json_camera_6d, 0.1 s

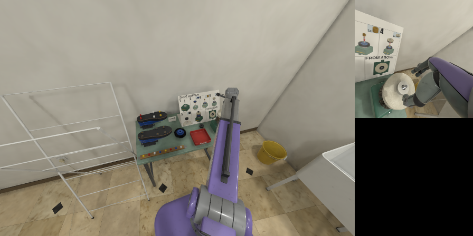R 401 -86 963, 0 71 70, 60 -57 57, 60, tips 15 10 122, 24 85 123, 6 85 123, -8 32 78, -18 32 70. Base. Camera 881, 0 -71 -70
{"arm": {"position": [0.401, -0.086, 0.963], "rotation": [-0.803, -0.418, 0.424, 0.596, -0.565, 0.571], "gripper": 0.060, "thumb": [0.015, 0.010, 0.122], "index": [0.024, 0.085, 0.123], "middle": [0.006, 0.085, 0.123], "ring": [-0.008, 0.032, 0.078], "little": [-0.018, 0.032, 0.070]}, "base": [0.000, 0.000, 0.000]}

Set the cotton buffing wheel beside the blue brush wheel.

{"arm": {"position": [0.401, -0.081, 0.969], "rotation": [-0.803, -0.418, 0.425, 0.596, -0.565, 0.571], "gripper": 0.060, "thumb": [0.015, 0.011, 0.122], "index": [0.024, 0.086, 0.123], "middle": [0.006, 0.084, 0.123], "ring": [-0.008, 0.031, 0.077], "little": [-0.018, 0.032, 0.071]}, "base": [0.000, 0.000, 0.000]}
